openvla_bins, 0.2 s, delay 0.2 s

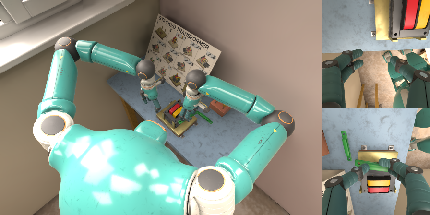R 130 34 913, 3 57 82, -69 61 -39, 27, tips 0 -22 143, 12 13 142, -12 32 147. L -43 -12 942, 6 54 84, 60 66 -46, 54, tips 0 37 146, 12 -34 147, -12 -34 147. Base. Camera 916, -6 -54 -84

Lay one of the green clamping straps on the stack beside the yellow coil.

123 126 131 127 125 123 22 128 129 127 128 127 127 128 127 127 136 113 143 128 130 130 103 128 127 128 128 128 128 128 127 128 128 128 128
